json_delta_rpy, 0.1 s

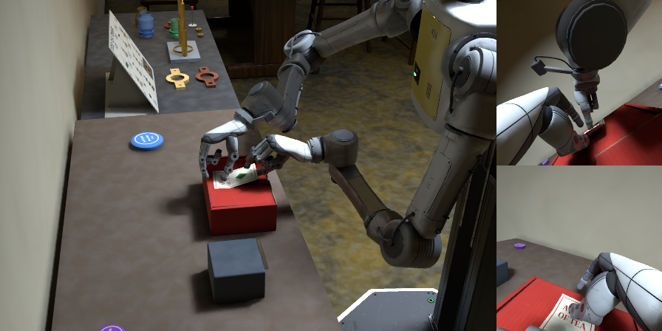R 623 5 102, 13 45 -88, 97 13 21, 17, tips 15 28 134, 16 74 136, 7 47 80, -11 44 71. L 527 -6 113, 75 9 -66, -65 -8 -75, 7, tips 16 -33 134, 17 -65 135, 7 -46 75, -11 -43 70. Base. Camera 586 1376 948, -3 -86 -51, -100 3 1

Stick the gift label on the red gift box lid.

{"right": {"grip": 0.23}, "left": {"position": {"x": -1.1, "y": 0.1, "z": -0.2}, "rotation": {"roll": -0.2, "pitch": 2.1, "yaw": 0.0}, "grip": 0.08, "middle": {"middle_x": -0.5, "middle_y": -0.2, "middle_z": 1.0}}}
